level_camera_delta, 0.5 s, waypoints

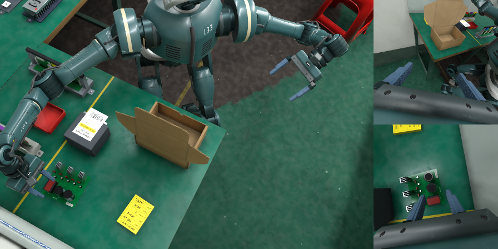R -386 1085 283, 34 93 -16, -41 0 -91, 50. L 407 958 627, -70 61 -38, -48 -1 88, 110. Base. Camera 1173, 6 90 43, 100 -7 0

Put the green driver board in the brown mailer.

R531562501500497500500 B500500500
